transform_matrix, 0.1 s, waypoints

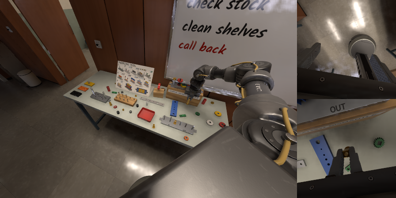R 485 -631 134, 12 -15 -98, -78 -63 0, 13. L 466 429 471, 0 0 -100, 0 -100 0, 110. Base. Head -28 46. Camera 121 -38 748, 61 -33 -72, -47 -88 0
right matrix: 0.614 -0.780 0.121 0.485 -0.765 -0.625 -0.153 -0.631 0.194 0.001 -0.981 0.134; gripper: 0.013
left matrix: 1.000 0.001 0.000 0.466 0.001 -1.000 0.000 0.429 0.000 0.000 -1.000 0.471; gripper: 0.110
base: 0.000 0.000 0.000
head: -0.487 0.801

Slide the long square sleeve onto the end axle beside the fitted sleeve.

right matrix: 0.728 -0.686 0.005 0.477 -0.686 -0.728 -0.008 -0.610 0.009 0.002 -1.000 0.157; gripper: 0.006
head: -0.476 0.806
